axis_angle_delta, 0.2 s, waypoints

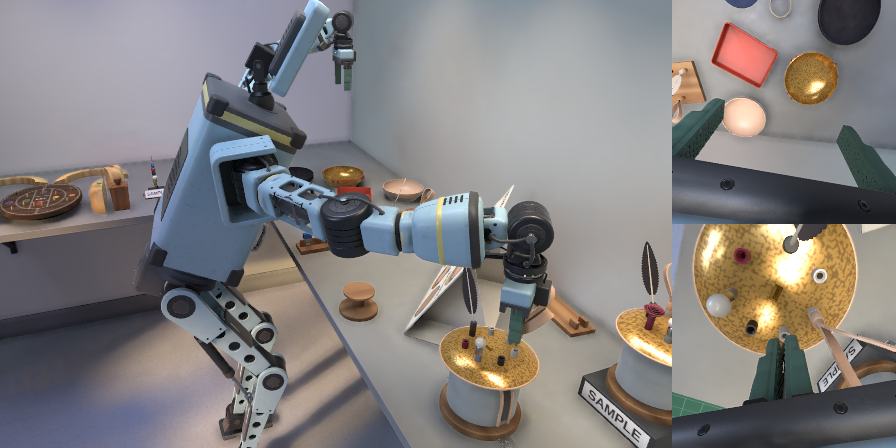R 454 -741 203, 4 -4 -100, 69 72 0, 5. L 455 437 421, 0 0 -100, 0 100 0, 110. Base. Camera -46 -1366 774, 23 87 -44, 97 -25 1

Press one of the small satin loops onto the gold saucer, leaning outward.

right position: 0.0 0.0 -0.8; gripper: 0.0
left position: 0.0 0.0 0.0
